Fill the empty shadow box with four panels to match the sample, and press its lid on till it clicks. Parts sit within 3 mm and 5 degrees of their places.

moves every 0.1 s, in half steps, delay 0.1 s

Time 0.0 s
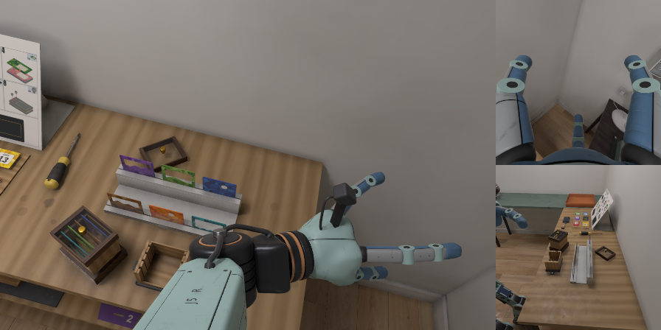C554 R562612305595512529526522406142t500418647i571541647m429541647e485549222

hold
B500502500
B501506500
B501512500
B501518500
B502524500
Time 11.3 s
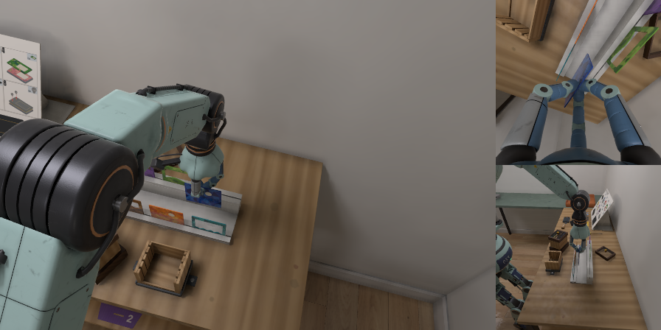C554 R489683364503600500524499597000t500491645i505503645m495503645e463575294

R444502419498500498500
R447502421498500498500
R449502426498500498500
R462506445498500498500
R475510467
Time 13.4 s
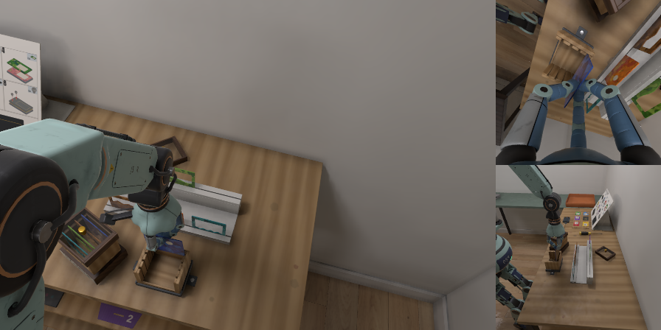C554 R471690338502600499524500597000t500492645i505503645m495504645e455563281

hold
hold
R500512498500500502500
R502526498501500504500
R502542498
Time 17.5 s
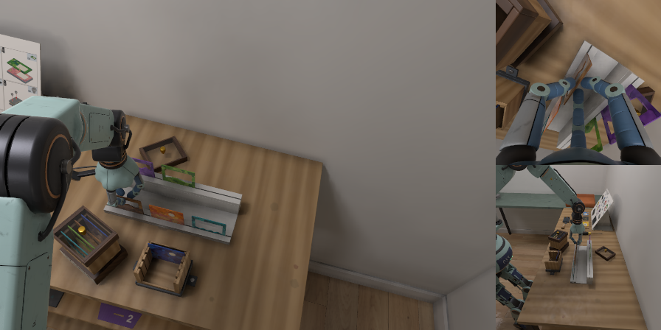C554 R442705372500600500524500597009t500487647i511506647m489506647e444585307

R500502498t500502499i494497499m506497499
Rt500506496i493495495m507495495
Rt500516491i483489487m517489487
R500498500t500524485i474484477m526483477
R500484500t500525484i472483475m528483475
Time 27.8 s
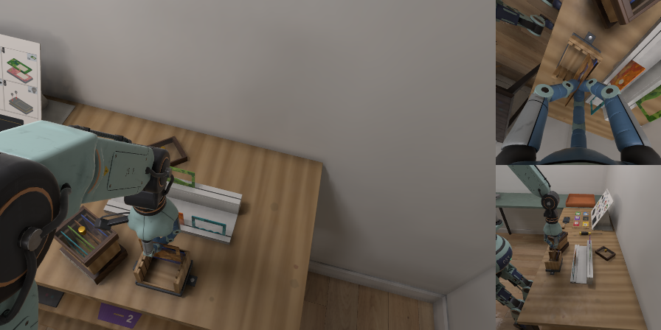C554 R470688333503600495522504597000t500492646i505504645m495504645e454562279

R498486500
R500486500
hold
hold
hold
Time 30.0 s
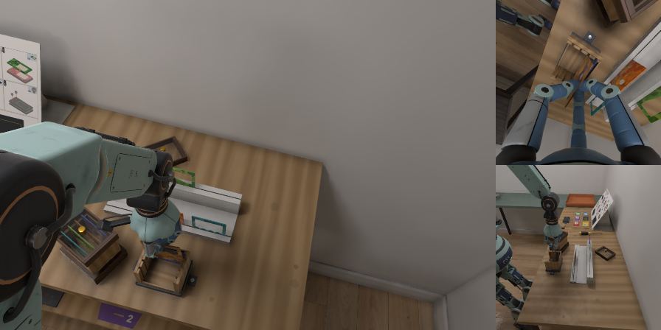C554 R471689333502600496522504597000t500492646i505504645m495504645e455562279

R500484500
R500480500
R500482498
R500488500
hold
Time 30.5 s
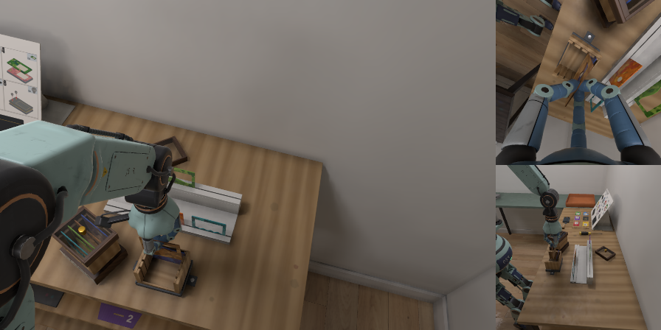C554 R471685333502600496522504597000t500492646i505504645m495504645e454561277

hold
hold
R500502500500500498500
R498506500497500496500
R494510501497500496500
R494510503499500496500
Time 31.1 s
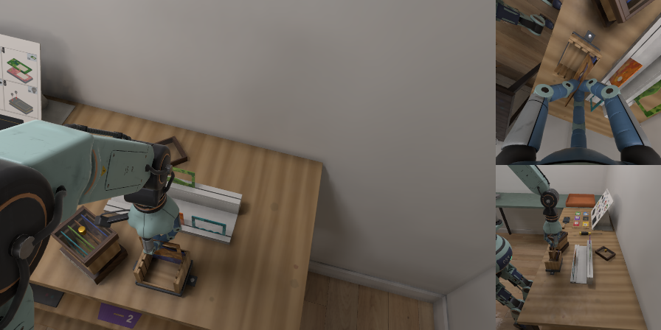C554 R471685333503600495522504597000t500492646i505504645m495504645e454561277

R496510501
R498510500500500500500
R500508500501500504500
R502506500501500506500
R504508499501500506500
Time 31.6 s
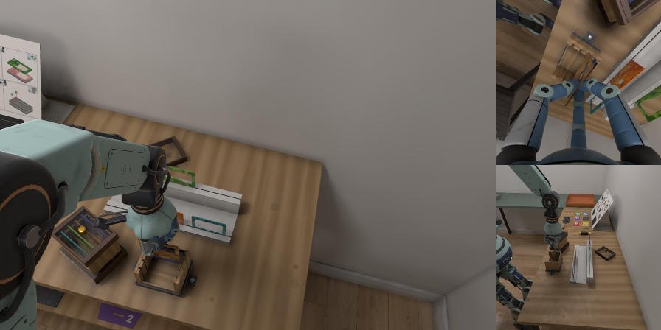C554 R470688334504600495522504597000t500492646i505504645m495504645e454562279

R504508499501500506500
R500500500500500500500
R496498501499500496500i473484476
hold
hold
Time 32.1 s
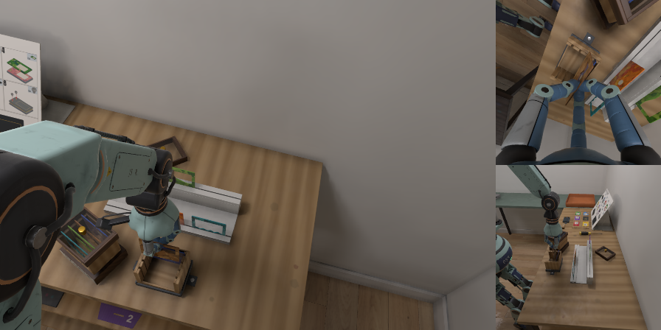C554 R470688334502600495522504597000t500492646i505504645m495504645e455562279

hold
hold
R500490500
R500482500
R500486500
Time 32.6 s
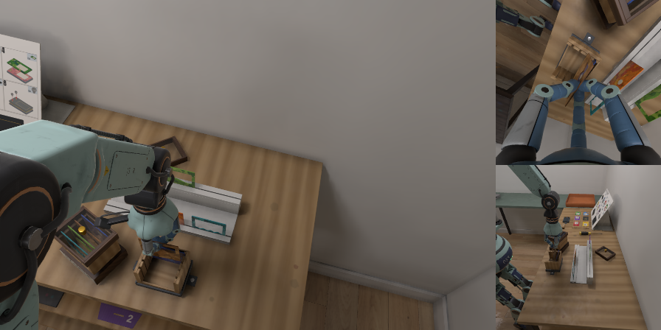C554 R470687334502600495522504597000t500492646i505504645m495504645e454562279

R500494500
hold
hold
hold
R502504498501504496500
R502506498501506492500
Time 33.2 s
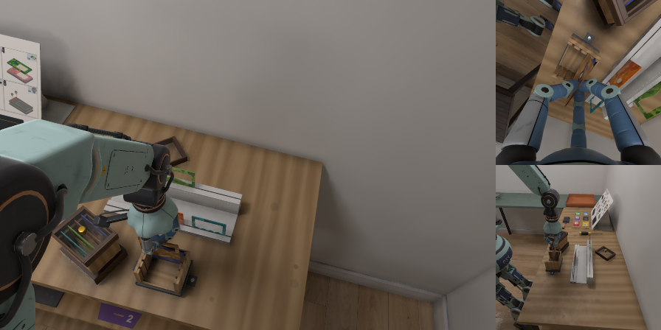C554 R470686333502600495522504597000t500492646i505504645m495504645e454561278

R500508500501504492500
R498508500
R498508500500500502500
R500506500501500506500
R504508499501500506500
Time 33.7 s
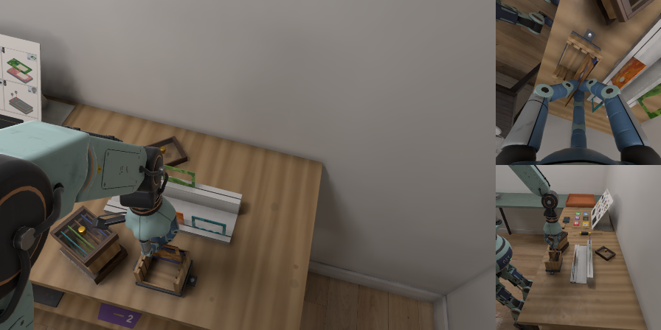C554 R470688333506600496525503597000t500492646i505504645m495504645e454562278

R506508499503500506500
R504506499503500506500
hold
hold
hold
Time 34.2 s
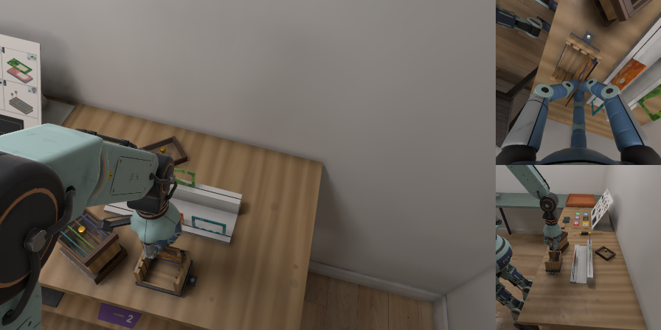C554 R471689333501600497525503597000t500492646i505504645m495504645e455562279

R500512500
R500526498498500502500
R500544500
R500554500
R500546500
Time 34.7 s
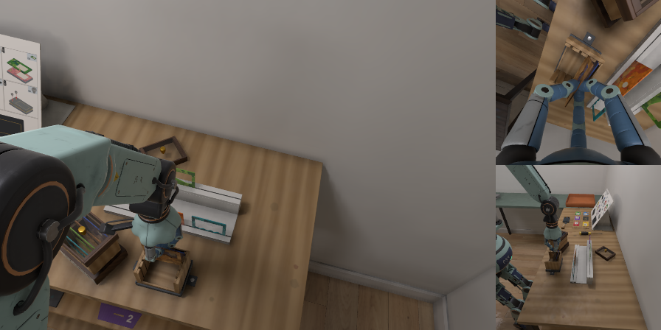C554 R471695333500600496525504597000t500492646i505504645m495504645e456565283

R500532500
R500516498
hold
hold
R498502500t500518489i479487483m521487483
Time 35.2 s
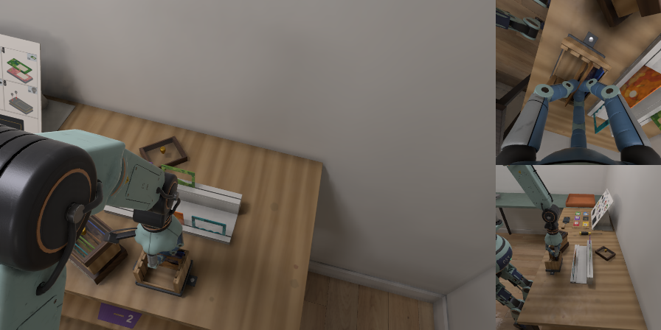C554 R471702333500600496525503597000t500492646i505504645m495504645e458568288

Rt500506497i492495495m508495495
Rt500499500i501500500m499500500
R500498500t500497500i503501500m498501500
R500484500t500495500i504502500m496502500
R499466504t500486500i513507500m486507500
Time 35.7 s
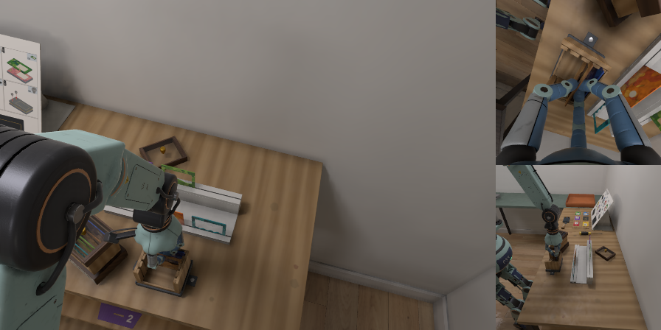C554 R471702333500600496525503597002t500490646i507505646m494505646e458568288

R502452526502498500500t500486500i515508500m484508500
R503450552t500491500i511505501m489505501
R505464576t500498500i505502501m496502501
R505482594502500500500
R506492600i499500500
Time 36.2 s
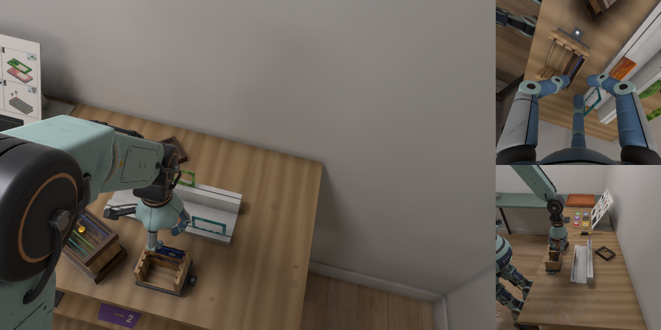C554 R471691343500600497524503597032t500476646i521512646m479512647e456567286

R506492600502500502500
R506492600502498502500
R506492600504498501500
R506492598
R506492590
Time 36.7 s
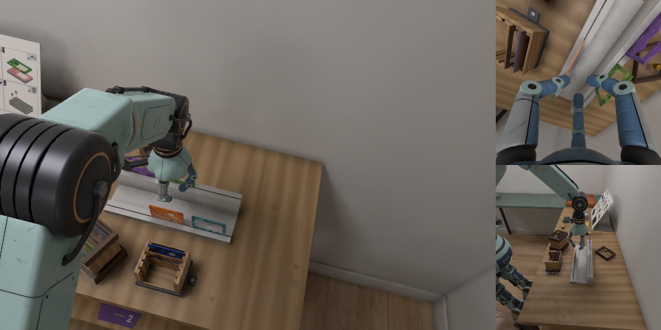C554 R473689371499600499523502597030t500477647i520512646m480512647e458579300

R504494572504500499500
R503498548
R501498522
hold
R500500500
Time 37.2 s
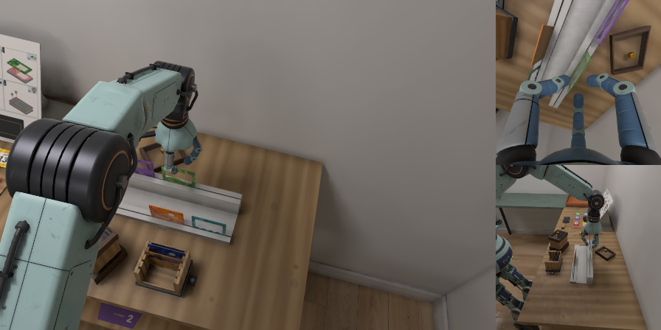C554 R474687387499600500523500597030t500477647i520512646m480512647e459590309

hold
R500504500t500505500i496497500m505497500
R500514500
R500524500500500498500t500505500
R500530500t500505500i496498500m505497500
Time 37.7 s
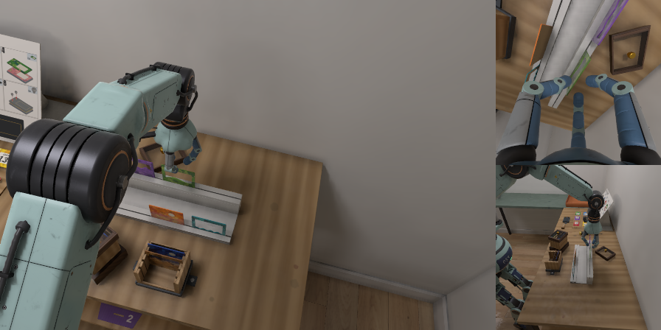C554 R474688387499600501523500597024t500480647i518510646m483510647e459590309

R500528500t500505500i496498500m505497500
R500518500t500505500i496498500m505497500
R500508498t500505500i496497500m505497499
Rt500505500i496497500m505497499
R500502498t500505500i496497500m505497500
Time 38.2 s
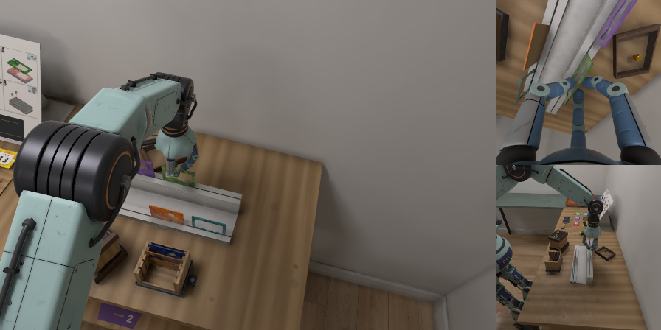C554 R474694387500600500523500597010t500487647i513507647m489506647e459593311

Rt500505500i495498500
Rt500499500i495497500m499500500
R500502500t500499499i495497499
R500500500t500503499i498498499m502497499
R500484500t500513494i488492492m514491492
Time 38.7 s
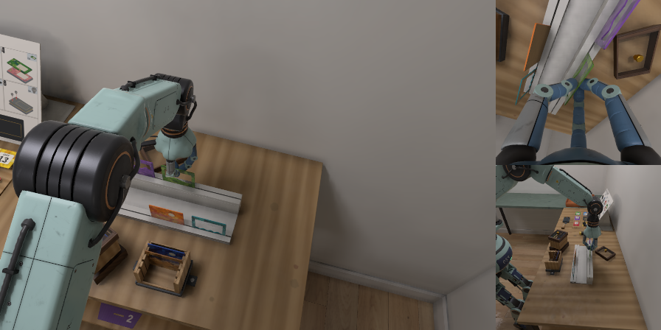C554 R474694387500600500523500597004t500489647i507505647m492505647e459593311

R500464498t500522488i478487482m525485482
R498442488t500527482i471482473m531482473
R496430472500500498500i472483474
R496446442t500525483
R494476414498500498500
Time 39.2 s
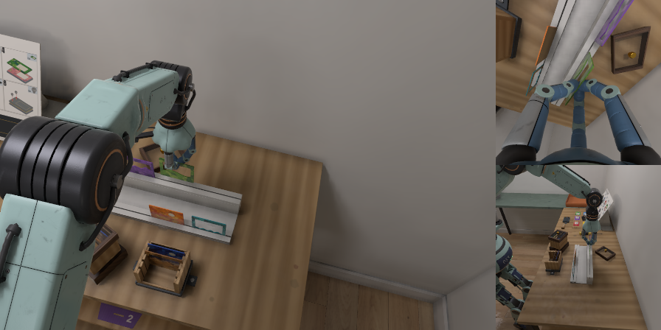C554 R474683384501600501523499597000t500492646i505504646m495504646e458585306

R494494402497500496500i473483475
R492500402
R492500400498500498500
R494500400498500498500
R494502400498500498500
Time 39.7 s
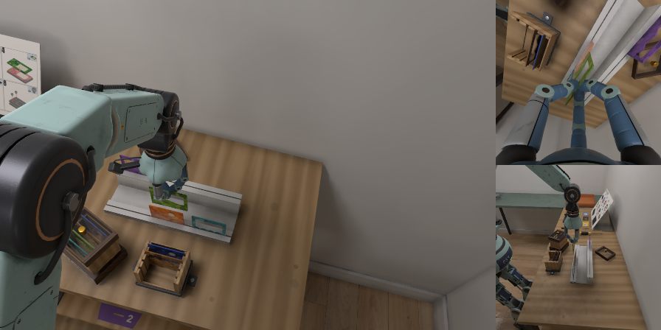C554 R472680359503600500523499597000t500492646i505504646m495504646e455568288

R492502402498500498500
R493504404498500498500
R494508412498500498500
R496520442498500498500
R499528476
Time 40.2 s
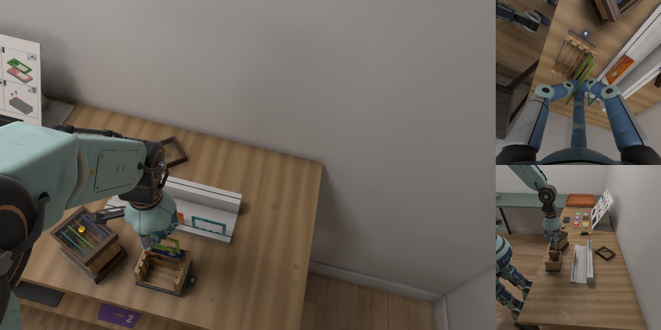C554 R470682332505600500523499597000t500492646i505504646m495504646e452558272

R499522494
hold
hold
hold
R500500500
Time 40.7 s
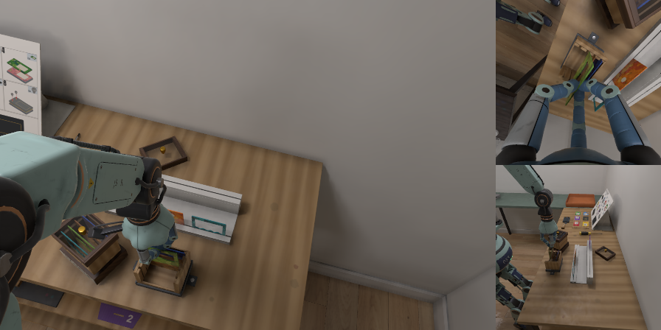C554 R470686329506600499523500597000t500492646i505504646m495504646e453559273

R500504500497502496500
R498508498493502493500
R498510498
R498510500
R500508500500500502500
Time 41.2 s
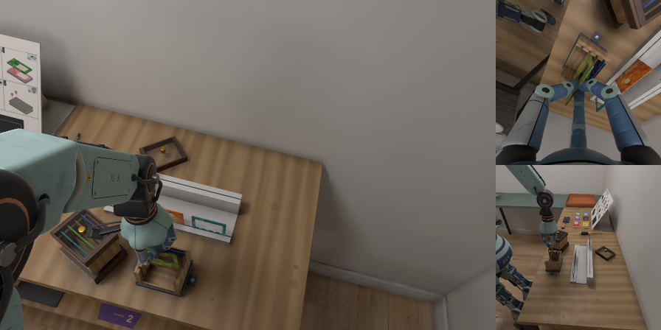C554 R469687329509600496524502597000t500492646i505504646m495504646e452560275

R500506500503500504500
R502506500503500506500
R498498500500500500500
hold
R498498500
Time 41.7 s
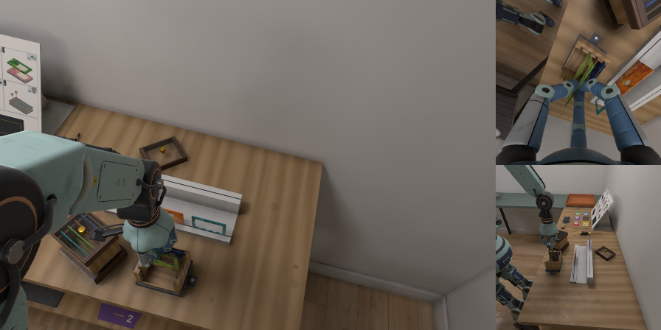C554 R469688329507600497524502597000t500492646i505504646m495504646e453560275

hold
hold
hold
R500492500500500502500
R500484500
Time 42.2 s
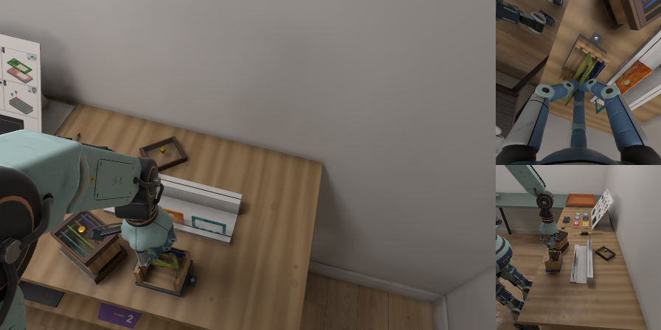C554 R469688329507600497524502597000t500492646i505504646m495504646e453560275

R500486500
hold
hold
hold
R500504500498502498500
R500508502497502492500
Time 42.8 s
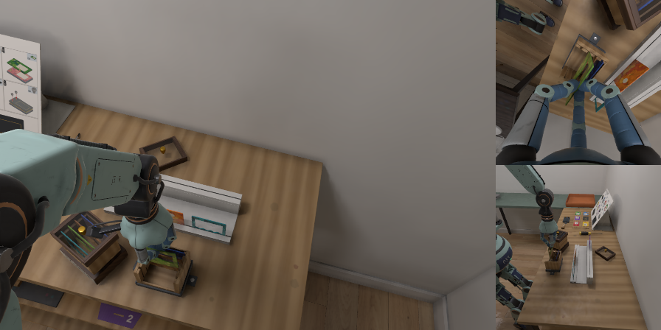C554 R469686329506600497524502597000t500492646i505504646m495504646e452559273

R498510502497502490500
R498508502
R498508500500500500500
R500506500503500504500
R502506500503500506500
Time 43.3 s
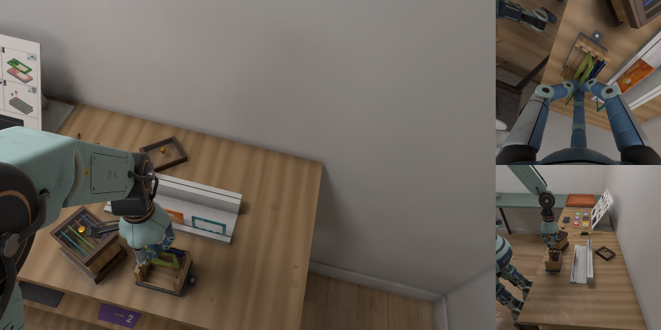C554 R469688329511599495525502597000t500492646i505504646m495504646e452560276

R504508499501500508500
R504508499501500506500
R504504499
hold
hold
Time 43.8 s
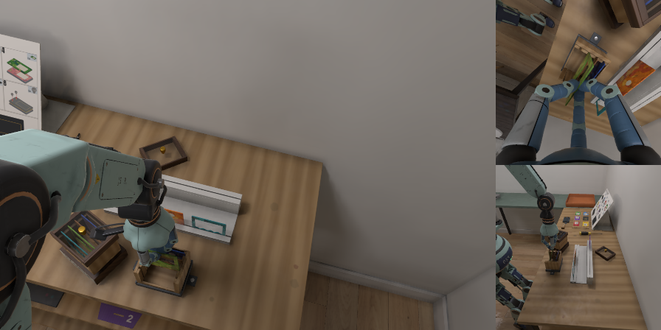C554 R470690329506600496525502597000t500492646i505504646m495504646e453561277

hold
R500512500500500502500
R502526498501498504500
R502542500
R500552500
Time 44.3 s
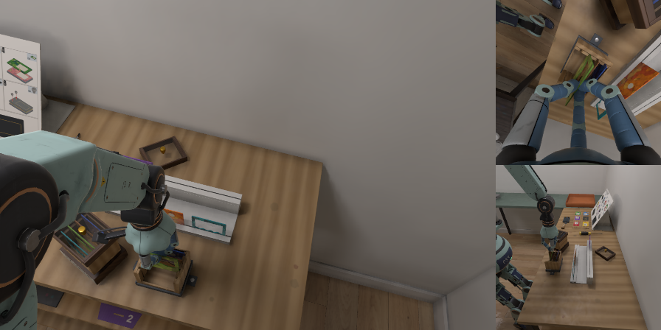C554 R470693329504600496524502597000t500492646i505504646m495504646e454562278

R498546500
R498530500
R500516498
hold
hold
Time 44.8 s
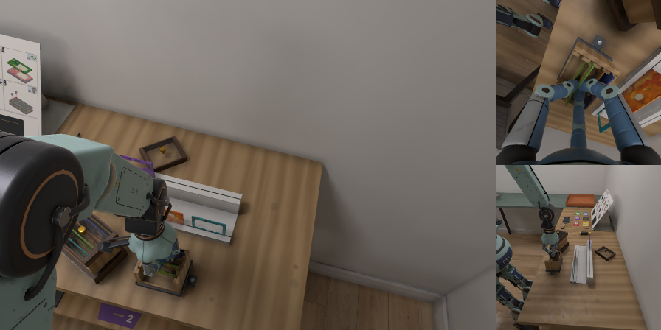C554 R470702329504600496524503597000t500492646i505504646m495504646e456566285

R498500500
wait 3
R500502500t500513493i485491490m516490489
Rt500501500i499500500m501500500
Rt500498500i502501500m498501500
R498498500t500496500i504502500m497502500
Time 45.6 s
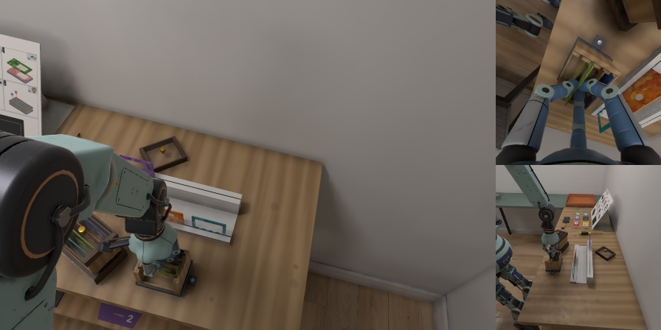C554 R470702329504600496524502597000t500492647i506505646m495505647e456566286

R498486500t500490499i510505499m491504499
R503470504t500485499i516508500m487506500
R515458518502500502500t500489500m488505500
R529458534t500495500i507503501
R546478554503500504500m497501500
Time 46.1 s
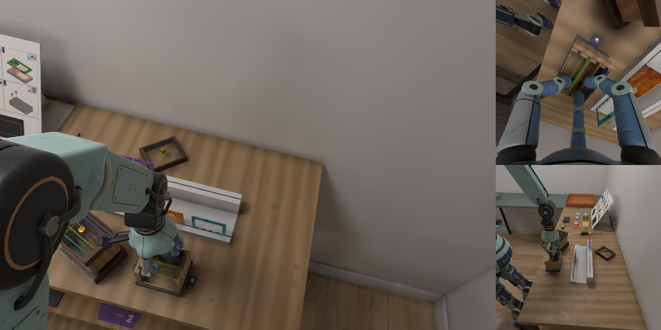C554 R471697330504600497524502597026t500477646i519511646m483510646e456564282

R556502569i499499501
R559512575502500502500
R559514573502500502500
R558512569502498502500
R553512563504498501500
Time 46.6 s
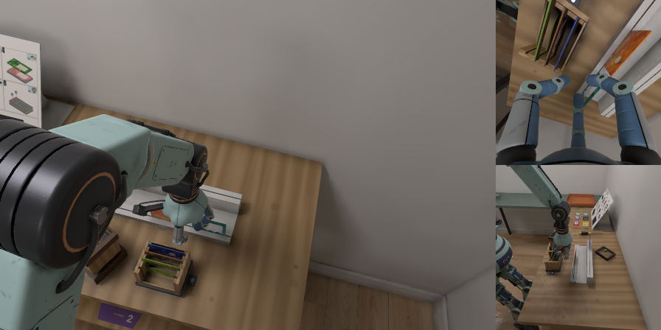C554 R485695348501600499524501597030t500477646i520512647m480511646e463572291

R541510551
R527506533502500502500
R512502514
hold
R500500500
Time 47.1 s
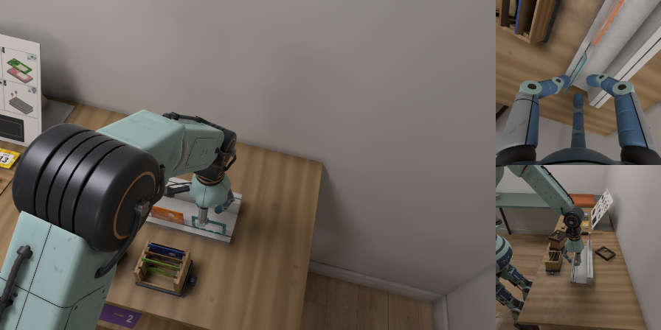C554 R495697359499600500523500597030t500477646i520512647m480511646e468580297

hold
R500502500t500504500i495497500m504498500
R504514497500500498500
R506526497t500504500i495497500m504498500
R504532499t500504500i495497499m504498500
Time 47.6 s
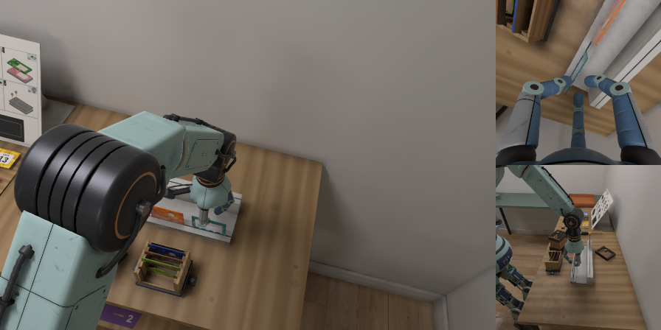C554 R496699359500600500523500597022t500480646i516509647m483510646e469580298

R502530500t500504500i495497499m504498500
R500518498t500504500i495497500m504498500
R500508498t500504500i496498500m504497500
R500502498t500504500i496498500m504497500
R500502498t500504500i496497500m504497500
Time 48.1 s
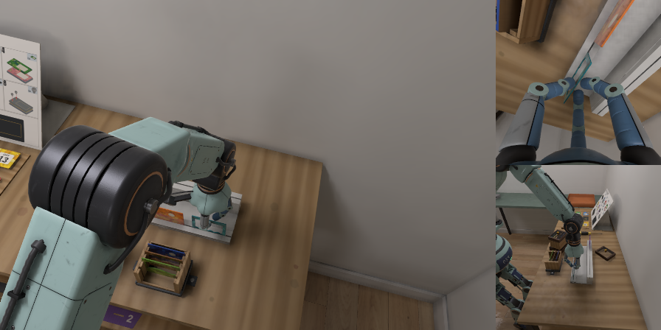C554 R496705359500600500523500597010t500486646i510506647m488507647e470583300

Rt500504500i496497500m504498500
R500502500t500504500i496497500m505498500
Rt500499500i500500499m505497500
R500498500m505497500
R500480500t500510495i488492492m511493492
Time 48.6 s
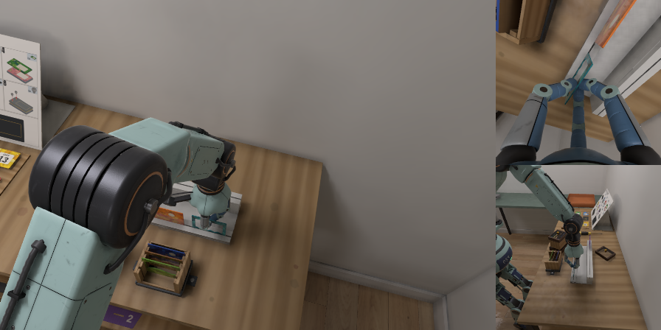C554 R496705358500600500523500597003t500488647i507504647m493504648e470583300

R500458500t500520489i476486483m521487482
R500430500500500498500t500526484i469482474m528484473
R497408496
R485406482500500498500
R470422462499500496500
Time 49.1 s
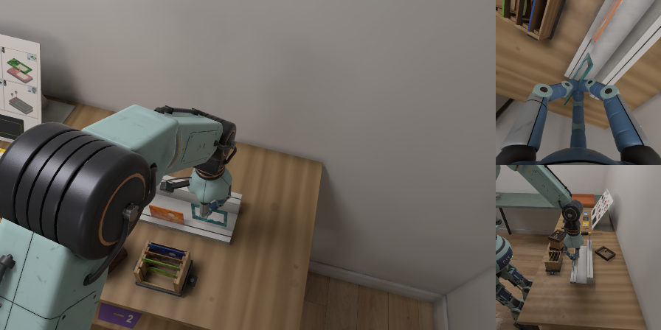C554 R495688358501600501523499597000t500491646i505503645m495503646e467576294

R451454440
R437486424498500498500
R434500416498500498500
R432502415498500498500
R434504414498500498500
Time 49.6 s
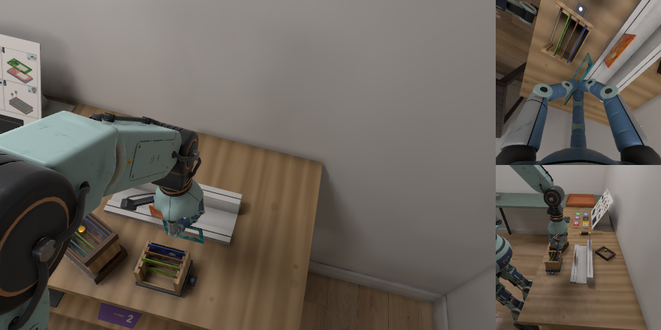C554 R480680339505600500523499597000t500491646i505503645m495503646e457562278

R439508422498500498500
R458520447
R478530475498500498500
R493522491
hold
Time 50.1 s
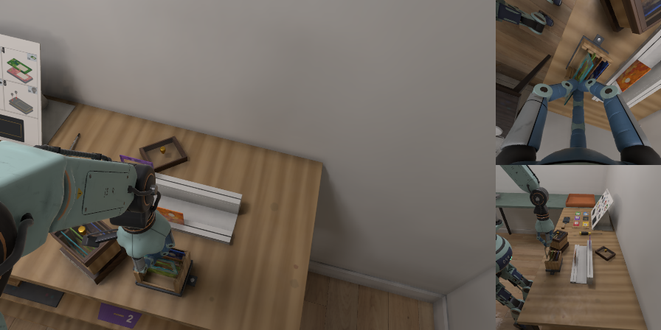C554 R469685324507600499523499597000t500491646i505503645m495503646e452557269

R500500500500500502500
hold
hold
hold
R500504502496498501500
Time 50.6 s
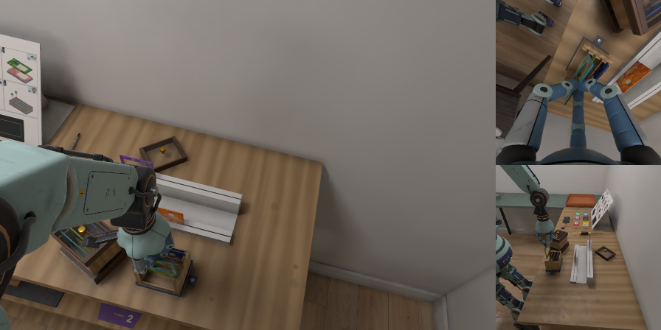C554 R469685324506600499523499597000t500491646i505503645m495503646e452557269

R498508502492498503500
R498510502
R498510500496500501500
R498508500498500502500
R500506500501500504500
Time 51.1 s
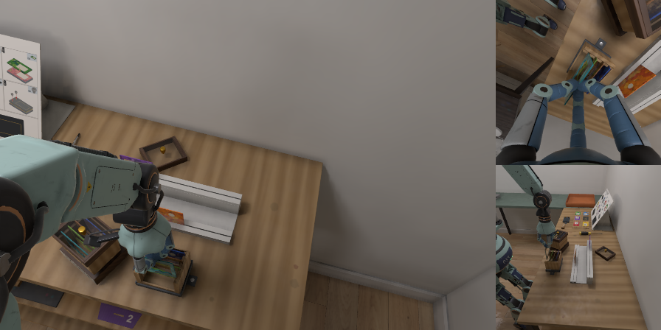C554 R468687325505600495522504597000t500491646i505503645m495503646e453559273

R500500500500500500500
R498500500500500500500
hold
hold
hold
